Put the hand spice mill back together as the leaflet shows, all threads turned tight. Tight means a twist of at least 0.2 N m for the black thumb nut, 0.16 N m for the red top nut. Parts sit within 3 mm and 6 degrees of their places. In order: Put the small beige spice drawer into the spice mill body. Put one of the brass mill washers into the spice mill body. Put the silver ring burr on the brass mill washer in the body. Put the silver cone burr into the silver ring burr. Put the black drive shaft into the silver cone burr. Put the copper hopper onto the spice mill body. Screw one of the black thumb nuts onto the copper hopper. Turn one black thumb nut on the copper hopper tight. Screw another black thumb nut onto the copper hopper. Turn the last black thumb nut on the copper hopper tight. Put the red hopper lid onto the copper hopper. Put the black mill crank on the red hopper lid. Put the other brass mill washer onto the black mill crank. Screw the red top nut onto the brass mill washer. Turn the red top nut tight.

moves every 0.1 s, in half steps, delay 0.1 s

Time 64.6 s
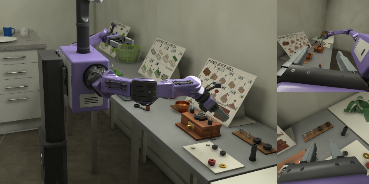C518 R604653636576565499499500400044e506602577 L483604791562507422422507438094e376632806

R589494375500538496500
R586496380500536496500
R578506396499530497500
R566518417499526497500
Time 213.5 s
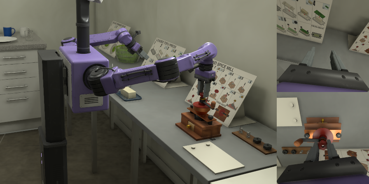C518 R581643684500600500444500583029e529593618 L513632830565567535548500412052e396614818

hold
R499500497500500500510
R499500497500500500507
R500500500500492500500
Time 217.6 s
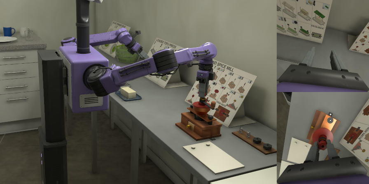C518 R581643684500600500561500580029e527585620 L513632829565567535548500412052e396614818

R500500500500642500500e504510497
R500500500500646500500
R500500500500648500500
R500500500500648500500
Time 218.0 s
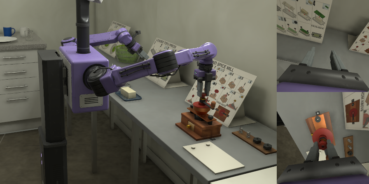C518 R581643684500600500597500524029e527586619 L513632829565567535548500412052e396614818

R500500500500648500500
R500500500500648500500
R500500500500650500500
R500500500500650500500
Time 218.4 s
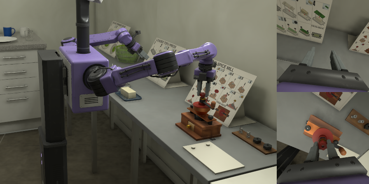C518 R581643684500600500585500447029e527587619 L513632829565567535548500412052e396614818

R500500500500650500500
R500500500500648500500
R500500500500648500500
R500500500500648500500
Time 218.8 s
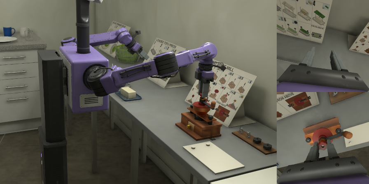C518 R581643684500600500511500401029e528588619 L513632829565567535548500412052e396614818

R500500500500648500500
R500500500500648500500
R501500498500648500500
R501500498500650500500
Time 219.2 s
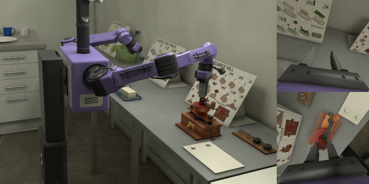C518 R581643684500600500436500423029e528589619 L513632829565567535548500412052e396614818

R501500498500650500500
R501500498500650500500
R501500498500648500500
R501500498500648500500
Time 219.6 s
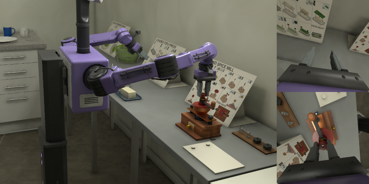C518 R581643684500600500401500484029e528590618 L513632829565567535548500412052e396614818

R501500498500648500500e505516498
R501500498500648500500
R500500500500642500500
R500500500500604500500
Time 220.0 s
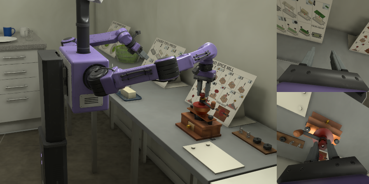C518 R581643684500600500420500559029e529592618 L513632830565567535548500412052e396614818

R500500500500560500500
R500500500500524500500
hold
hold
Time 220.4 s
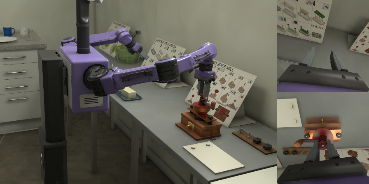C518 R581643684500600500446500584029e529593618 L513632829565567535548500412052e396614818

hold
R501500498500500500510
R501500498500500500507
hold
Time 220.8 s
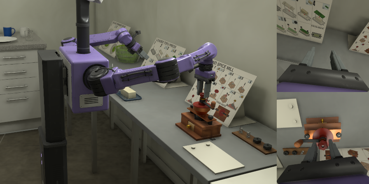C518 R581644684500600500446500584037e529593618 L513632829565567535548500412052e396614818

hold
R500500500500476500500
R499500502500434500500
R499500502500392500500
R498500499500364500500
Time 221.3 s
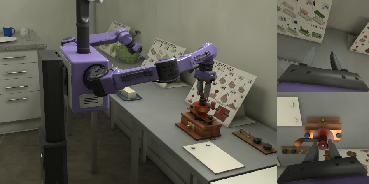C518 R581644684500600500438500578036e529593618 L513632829565567535548500412052e396614818

R498500499500354500500
R500498500500352500500
R500500500500352500500
R500498500500352500500
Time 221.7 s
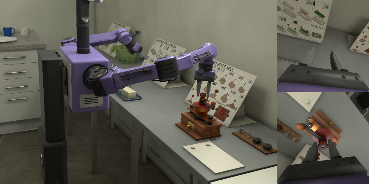C518 R581644684500600500401500515036e529592618 L513632829565567535548500412052e396614818

R500500500500352500500
R500498500500352500500
R500500500500352500500
R501500498501352498500
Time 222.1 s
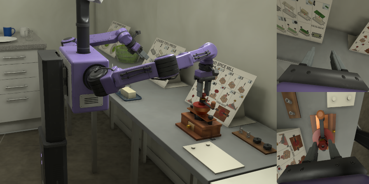C518 R581643684499600500421499439036e528590619 L513632829565567535548500412052e396614818

R500500500501352498500
R500500500500352500500
R500500500500350500500
R500500500500350500500
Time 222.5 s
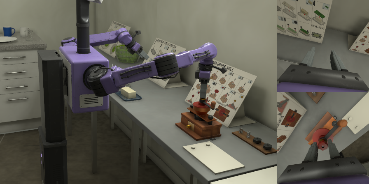C518 R581644684500600500489500401036e528589619 L513632829565567535548500412052e396614818

R500500500500350500500
R498500499500352500500
R498498499500352500500
R500498500502352501500
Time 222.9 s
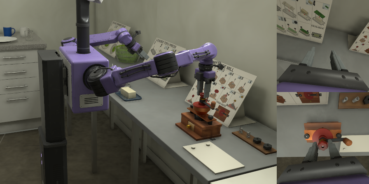C518 R581644684500600500564500423036e528588619 L513632829565567535548500412052e396614818

R500498500502352501500
R500500500500352500500
R500500500500352500500
R500500500500352500500
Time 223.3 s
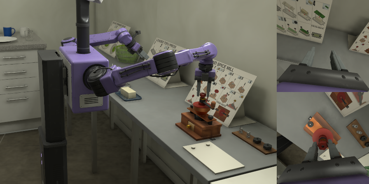C518 R581643684500600500600500493036e527587619 L513632829565567535548500412052e396614818

R500500500500352500500
R500500500500352500500
R501500498500374500500
R501500498500418500500
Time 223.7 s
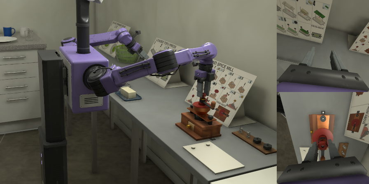C518 R581644684500600500574500567036e527586620 L513632829565567535548500412052e396614818

R500500500500460500500
hold
R500500500500498500488
hold
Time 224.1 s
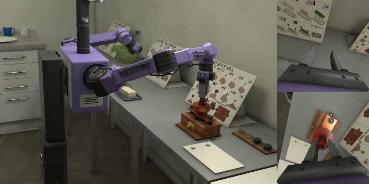C518 R581644684500600500546500589036e527586620 L513632829565567535548500412052e396614818

R500500500500500500500
hold
R500500500500524500492
R500500500500566500500
R500500500500608500500
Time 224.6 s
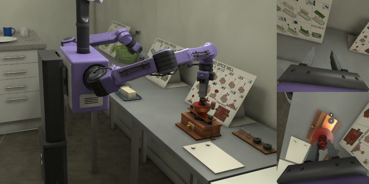C518 R581644684500600500547500588029e527586620 L513632829565567535548500412052e396614818

R500500500500634500500
R500500500500646500500
R500500500500648500500
R500500500500650500500
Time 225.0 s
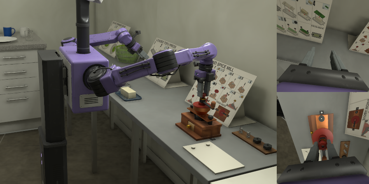C518 R581644684500600500590500544029e527586620 L513632829565567535548500412052e396614818

R500500500500648500500
R500500500500648500500e503510495
R500500500500648500500
R500500500500648500500
